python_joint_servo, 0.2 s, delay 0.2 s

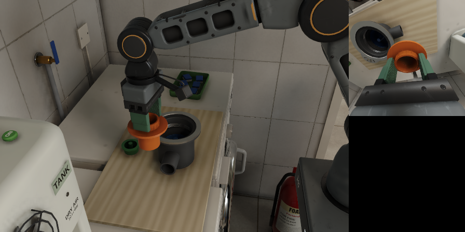R joints -2 25 83 0 73 12, 554 20 1072, -1 0 -100, 17 99 0, 52. Torso joints 495. Base. Camera 359 606 1511, 18 -79 -58, -98 -19 -4
arm.servo_j([-0.038, 0.431, 1.448, 0.005, 1.268, 0.205])
arm.gripper.move(0.052)
torso.move(0.495)
base.move(0.000, 0.000, 0.000)

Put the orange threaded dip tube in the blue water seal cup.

arm.servo_j([0.145, 0.340, 1.572, -0.002, 1.240, -0.194])
arm.gripper.move(0.041)
base.move(0.000, 0.000, -0.001)
